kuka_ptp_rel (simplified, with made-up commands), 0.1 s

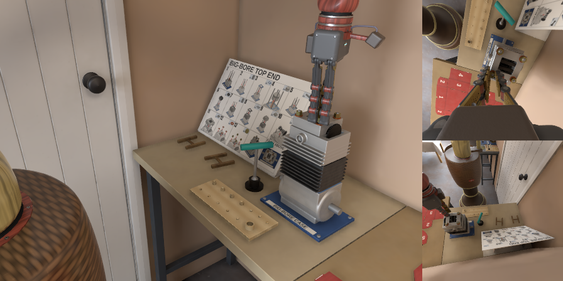R joints 24 26 24 72 0 57 -117, 648 -268 284, 0 0 -100, 100 5 0, 12. Torso joints 269. Base. Camera -58 -507 562, 71 54 -44, 61 -79 0

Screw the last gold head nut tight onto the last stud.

PTP_REL {A1 0.14, A2 0.28, A3 -0.15, A4 -0.26, A5 0.37, A6 0.44, A7 11.89}
GRIP(7.3)
